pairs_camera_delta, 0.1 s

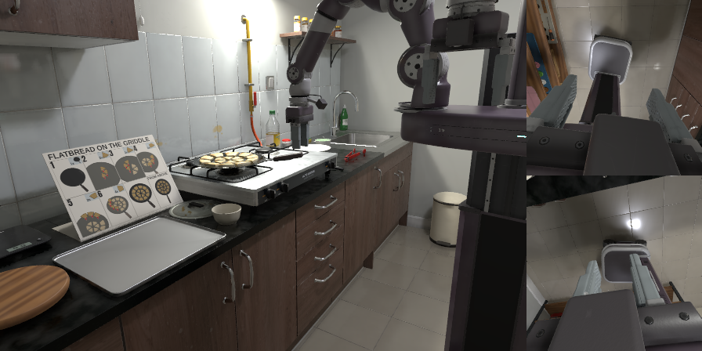R 122 -104 1168, 4 96 26, 59 -24 77, 41. L 326 -129 583, 4 96 26, -68 -17 72, 94. Base. Camera 464, -4 -96 -26

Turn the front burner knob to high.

R: position x=-1 y=+0 z=+0 rotation rx=+0.0 ry=+0.0 rz=-0.1 | L: position x=-1 y=+0 z=+0 | base forward=+0 left=+0 turn_left=+0.0
